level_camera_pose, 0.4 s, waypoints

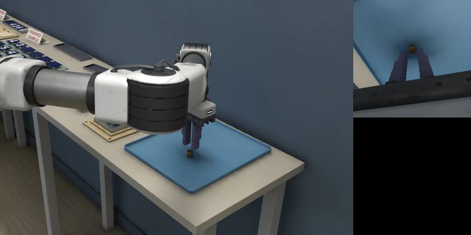R 54 546 948, 0 100 0, -66 0 75, 21. Base. Camera 593, 1 45 89, 100 -3 0
R514636487500600500434500575021 B500500500

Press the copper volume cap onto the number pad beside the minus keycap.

R513641487
